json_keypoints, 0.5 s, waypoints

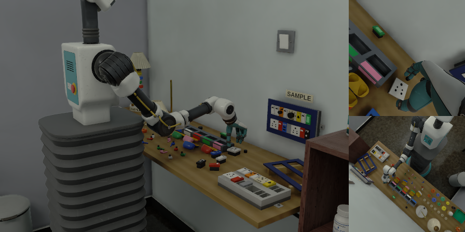R 630 -125 62, -1 0 -100, 98 22 -1, 62, tips 15 8 124, 24 85 126, 6 85 125, -10 40 66, -22 39 59. Base. Camera -540 -1443 682, 51 81 -27, 84 -54 -1
{"arm": {"points": [631.1, -125.8, 181.6, 590.2, -134.4, 61.9, 670.2, -116.5, 61.3], "thumb": [14.9, 8.2, 124.5], "index": [23.6, 85.1, 125.6], "middle": [6.3, 85.1, 125.5], "ring": [-9.8, 40.0, 65.8], "little": [-21.7, 39.4, 59.2]}, "base": [0.0, 0.0, 0.000]}

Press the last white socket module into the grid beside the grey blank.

{"arm": {"points": [631.6, -125.5, 149.8, 591.3, -134.7, 29.9, 671.2, -116.9, 29.6], "thumb": [14.9, 8.3, 124.5], "index": [23.5, 84.9, 125.6], "middle": [6.3, 85.0, 125.4], "little": [-21.9, 39.7, 58.4]}}
